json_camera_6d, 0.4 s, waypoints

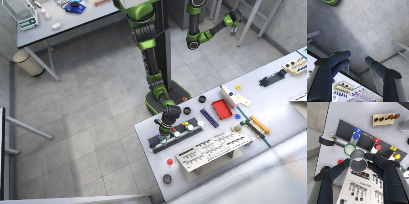R 84 211 1075, 10 47 88, 58 -74 33, 31, tips 0 -24 145, 12 23 146, -12 24 146. L 676 -590 1402, 30 41 86, 30 -90 33, 34, tips 0 26 145, 12 -25 146, -12 -25 146. Base. Camera 1218, -10 -48 -87
{"right": {"position": [0.084, 0.211, 1.075], "rotation": [-0.809, -0.473, 0.349, 0.579, -0.745, 0.332], "gripper": 0.031, "thumb": [0.000, -0.024, 0.145], "index": [0.012, 0.023, 0.146], "middle": [-0.012, 0.024, 0.146]}, "left": {"position": [0.676, -0.590, 1.402], "rotation": [-0.908, -0.159, 0.388, 0.298, -0.896, 0.329], "gripper": 0.034, "thumb": [0.000, 0.026, 0.145], "index": [0.012, -0.025, 0.146], "middle": [-0.012, -0.025, 0.146]}, "base": [0.000, 0.000, 0.000]}

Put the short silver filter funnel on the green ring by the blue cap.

{"right": {"position": [0.063, 0.240, 1.086], "rotation": [-0.731, -0.563, 0.386, 0.676, -0.675, 0.296], "gripper": 0.016, "thumb": [0.000, -0.014, 0.141], "index": [0.012, 0.013, 0.143], "middle": [-0.012, 0.014, 0.143]}, "left": {"position": [0.676, -0.590, 1.402], "rotation": [-0.908, -0.159, 0.388, 0.297, -0.896, 0.329], "gripper": 0.034, "thumb": [0.000, 0.026, 0.145], "index": [0.012, -0.026, 0.146], "middle": [-0.012, -0.025, 0.146]}, "base": [0.000, 0.000, 0.000]}
